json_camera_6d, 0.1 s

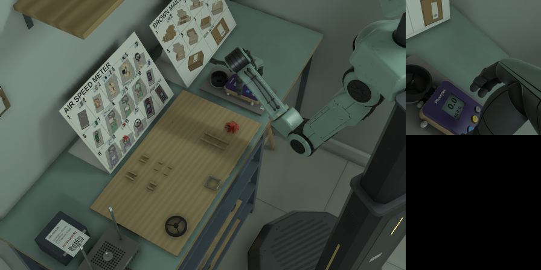R 165 -201 1918, 3 61 79, 49 -70 52, 85, tips 20 4 148, 31 108 150, 8 108 150, -13 48 79. Base. Camera 2288, -1 -59 -81
{"arm": {"position": [0.165, -0.201, 1.918], "rotation": [-0.871, -0.373, 0.319, 0.490, -0.702, 0.518], "gripper": 0.085, "thumb": [0.020, 0.004, 0.148], "index": [0.031, 0.108, 0.150], "middle": [0.008, 0.108, 0.150], "ring": [-0.013, 0.048, 0.079]}, "base": [0.000, 0.000, 0.000]}

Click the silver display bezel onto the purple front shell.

{"arm": {"position": [0.165, -0.205, 1.912], "rotation": [-0.871, -0.372, 0.320, 0.490, -0.701, 0.518], "gripper": 0.085, "thumb": [0.020, 0.004, 0.148], "index": [0.031, 0.108, 0.150], "middle": [0.008, 0.108, 0.150], "ring": [-0.013, 0.048, 0.079]}, "base": [0.000, 0.000, 0.000]}
